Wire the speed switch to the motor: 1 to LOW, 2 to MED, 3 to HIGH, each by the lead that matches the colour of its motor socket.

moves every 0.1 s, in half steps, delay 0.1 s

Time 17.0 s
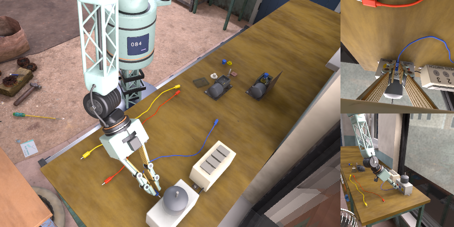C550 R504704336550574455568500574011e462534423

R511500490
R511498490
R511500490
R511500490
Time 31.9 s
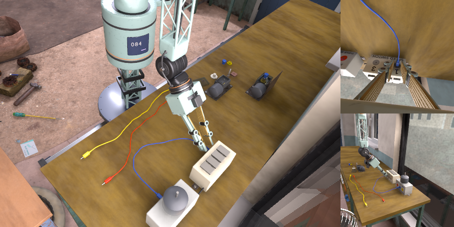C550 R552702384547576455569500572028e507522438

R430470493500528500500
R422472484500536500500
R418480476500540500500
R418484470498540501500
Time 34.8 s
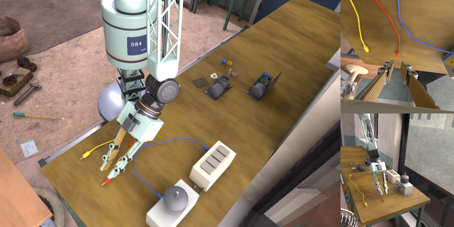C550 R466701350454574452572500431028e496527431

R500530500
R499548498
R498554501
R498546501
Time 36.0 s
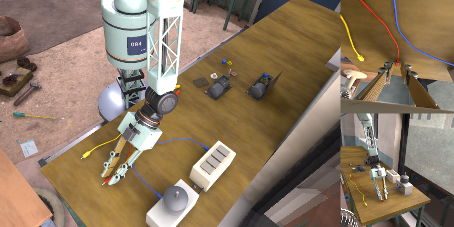C550 R466713350453574452571500430023e497538424

hold
hold
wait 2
R501488502500498500500
R503474501500492500500
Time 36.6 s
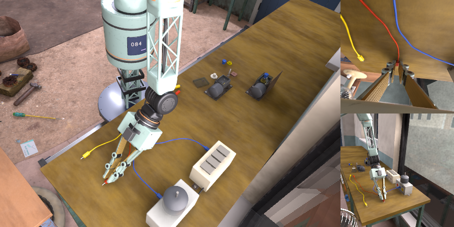C550 R466713350453574452571500430011e497538424

R509458500500482500500
R517452499499472498500
R523458502501464497500
R528466503502460499500
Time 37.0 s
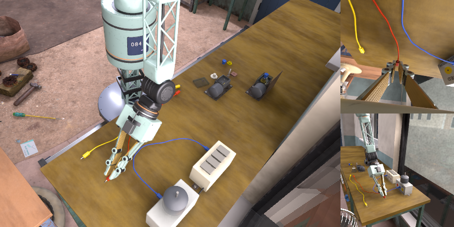C550 R469704350461574445581500442011e495530428

R529476502500460500500
R532482503499460498500
R532486503501460497500
R533490500501460497500
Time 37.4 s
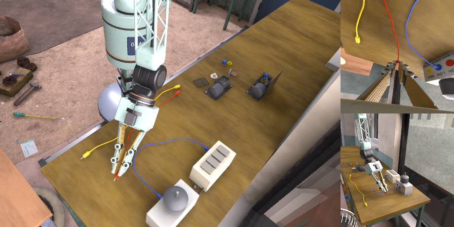C550 R474700351475574437593501463011e490523432

R535492499501460497500
R533496500501458497500
R535498499501458497500
R535498499500458496500
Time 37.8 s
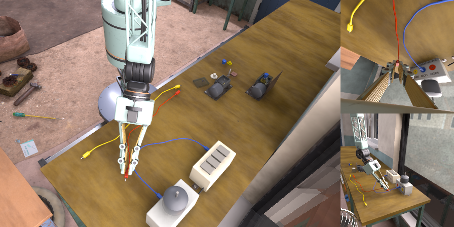C550 R481698351493574434600501490011e483520433

R537500498501458497500
R537502498501458497500
R538506496501458497500
R540506495500458496500
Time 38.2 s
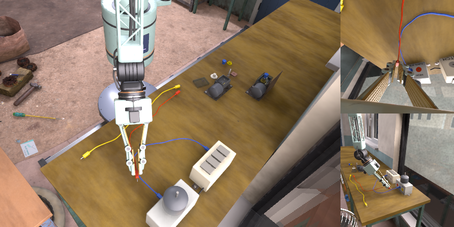C550 R490698351514575435597501522011e476520433

R540506495500458496500
R541510494500458496500
R544512490499458498500
R545516488499460498500
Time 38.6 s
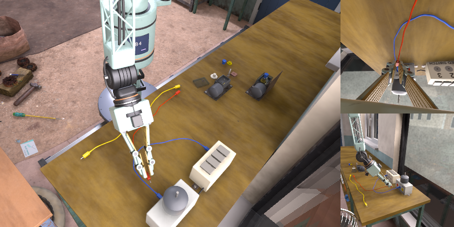C550 R497699350530575441589501546011e470522431

R548518484501462497500
R548520480501464497500
R537518480499472498500
R526512484499484498500
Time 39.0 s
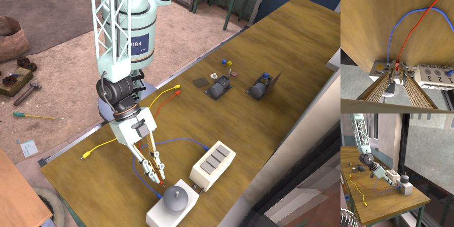C550 R508703346546575453571500570011e468528427

R513504490
hold
hold
hold
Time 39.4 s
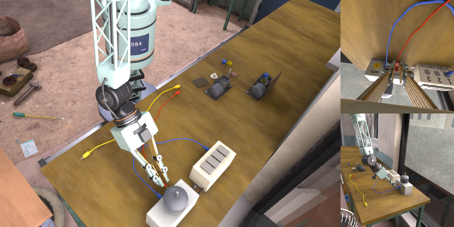C550 R510704345549575455568500573011e468531425

R505502497499500498500
R513500494
R515500491
R513498490
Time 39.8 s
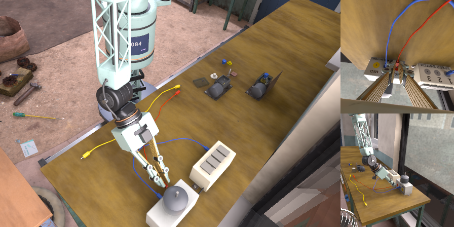C550 R512704344549574454568500573011e468531424

R510500489
R511500490
R512500488
R515500484
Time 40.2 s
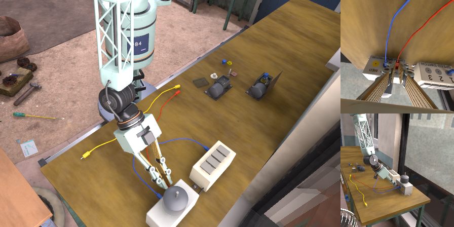C550 R514704342549574455568499573011e470532424

R514500487
R515500484497500499500
R518500481
R519502480
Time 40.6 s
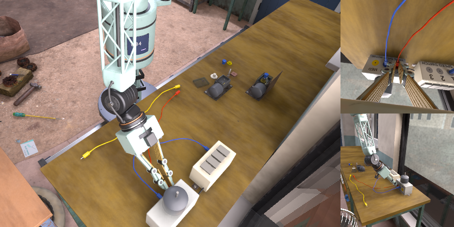C550 R515704341549575455568500573011e471532424

hold
hold
R508502489
R502502495
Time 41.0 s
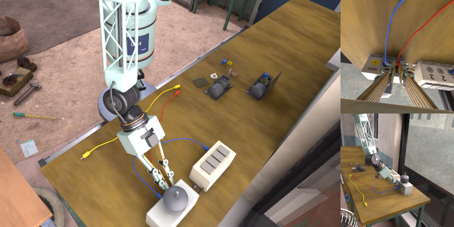C550 R516704341548575455568500573011e473532424

R499502498
R498502501
R498500501
hold
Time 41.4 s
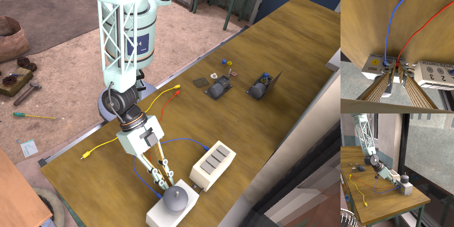C550 R516704341549574454568501573011e472532424

hold
R498500501500500500517
hold
hold
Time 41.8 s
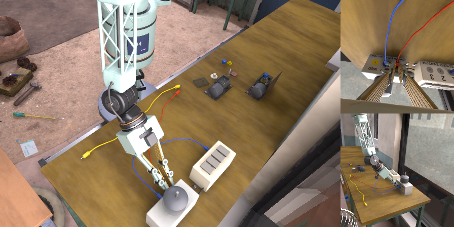C550 R515704341550574454568500573012e471532424

hold
hold
R494492507500498500500
R491484519500496500500
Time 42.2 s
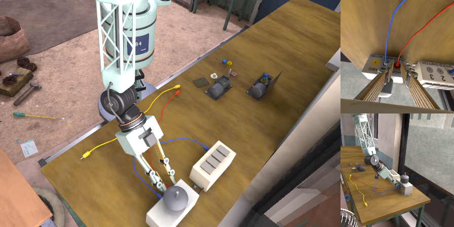C550 R515704341550574454568500574028e471532424

R489474543500488500500
R490474564501480502500
R496474586503472501500
R503476600503464501500
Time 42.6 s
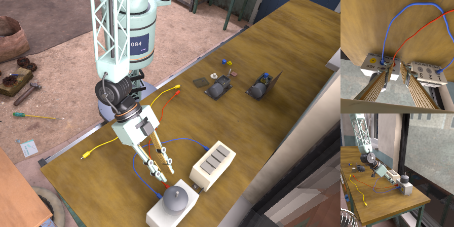C550 R513699351553574459560501580028e468527427

R506482608503460501500
R510486606504460498500
R512490607504458500500
R514494606504458500500
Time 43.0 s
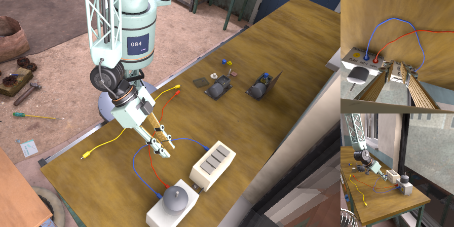C550 R514695373561575473538502593028e463520432

R516494605504458500500
R516496605504458500500
R516498605504458500500
R517498607504458500500
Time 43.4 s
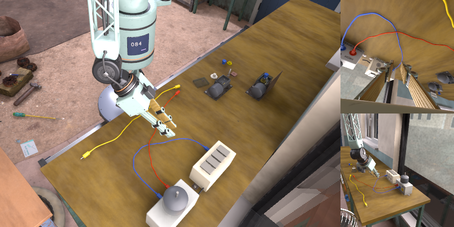C550 R517694394565576491511502599028e463517435

R518500604504458500500
R518500604505458502500
R517502602504458503500
R518502604503458501500
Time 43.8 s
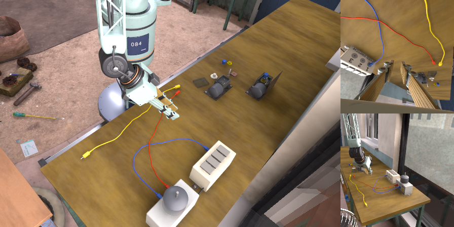C550 R520693416564577510483502599028e465514436

R516504601503460501500
R518506600503460501500
R517510598504458503500
R516512596504458503500
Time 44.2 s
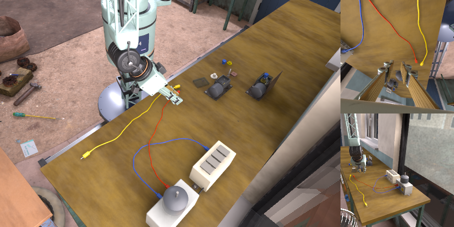C550 R523694434559577524460502592028e472513438

R514514591504458503500
R514516586503460501500
R511520576503460501500
R509522562503464501500
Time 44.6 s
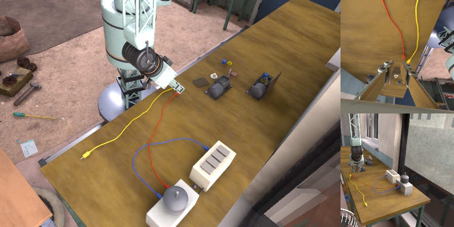C550 R527697455548578541433502575028e482514438

R505520540503472501500
R503518521503482501500
R501510506501490502500
R499504503
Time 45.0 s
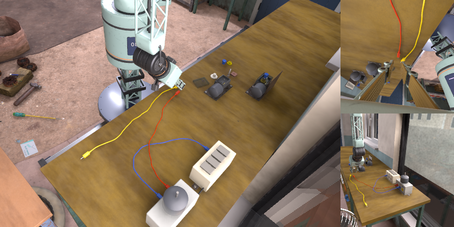C550 R527701462539578549421501562028e490518436

hold
hold
R502514499
R503528501500502500500
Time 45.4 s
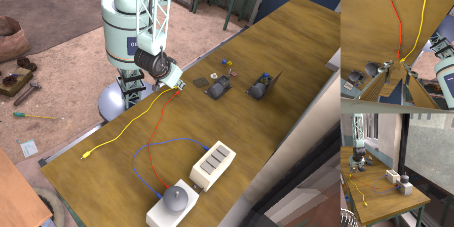C550 R527701462539578550421500561028e491518436

R503546501
R500552500
R500544500
R500528500
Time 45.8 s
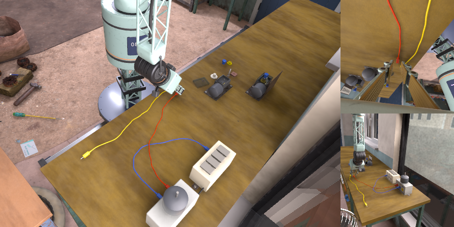C550 R528711463539577550421500562028e493526431

R500512500
hold
hold
R500500500500502500472
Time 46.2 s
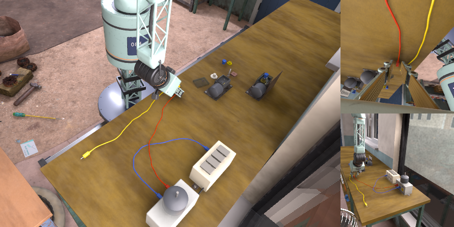C550 R528713463539578550421500562028e493530428

hold
R500500500500500500500
R500500500
hold
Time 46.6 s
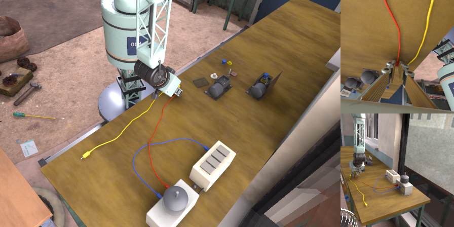C550 R528713463539578549422500562012e493530428

hold
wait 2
R499488498500502500500
R499476494500508500500
R500462480500518500500
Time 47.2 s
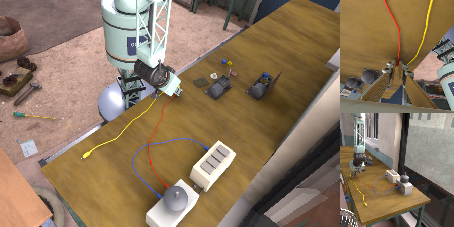C550 R528712462540578549422500563011e493529429

R499456465500526500500
R498458453502532499500
R498466444501536497500
R498474435501538497500
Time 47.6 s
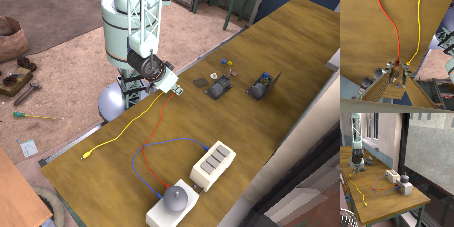C550 R528703454548578540436499577011e486521433

R499480432499538498500
R498486430499538498500
R498490430497538499500
R498490430497538499500
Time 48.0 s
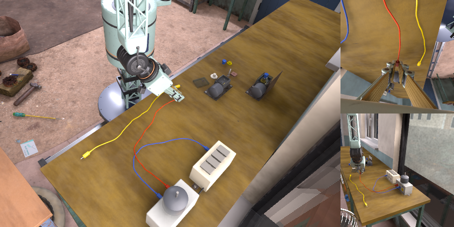C550 R527700440557577527459499591011e478517435

R500492429497540499500
R501496427497540499500
R500498425497540499500
R500500425498538501500
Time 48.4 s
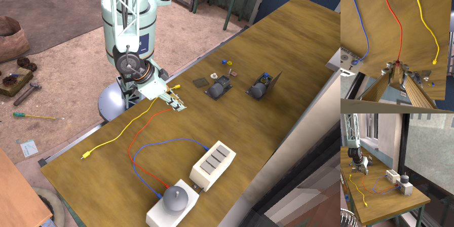C550 R527698425563577510485499599011e473516435

R500500425498538501500
R502502424498540501500
R504502423497540499500
R506504422496540500500
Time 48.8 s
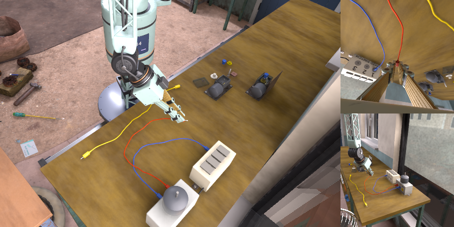C550 R527698409563578493513498599011e473516435

R506506422496540502500
R506508422496540502500
R508510421498540501500
R511514420498540501500
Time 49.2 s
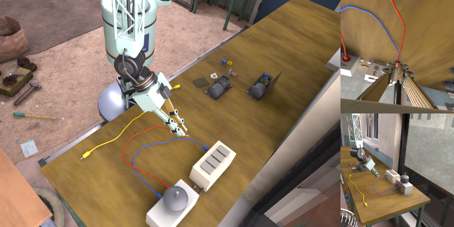C550 R528699395559577478536499593011e476517435

R515516418496538502500
R517516424496536502500
R521516431496532502500
R519514451497524504500
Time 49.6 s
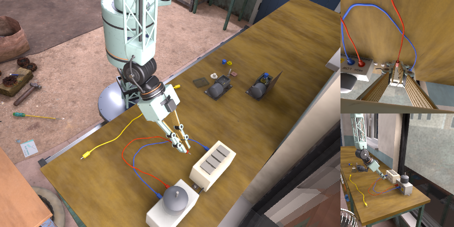C550 R531703377551577462561498579011e483521433

R518510472497514504500
R510504489
hold
hold
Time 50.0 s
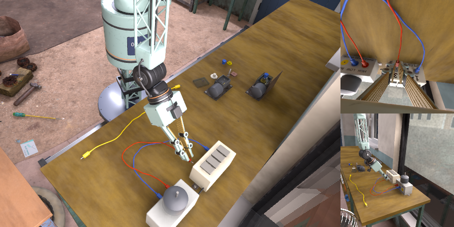C550 R534705371546578457568500573011e490523432

R501500502499500498500
hold
R500500500
hold
